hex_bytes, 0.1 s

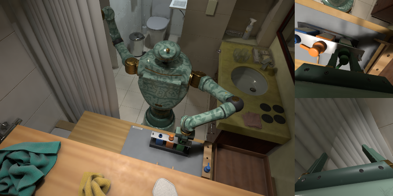R -401 539 1093, -70 -14 -70, -70 35 63, 110. L 244 1056 537, 0 100 0, 98 0 -20, 32. Base. Camera 1213, 1 76 65, 100 -2 0

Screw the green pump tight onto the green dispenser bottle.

80080080080080080000080A7F78017FB800917C10800800800
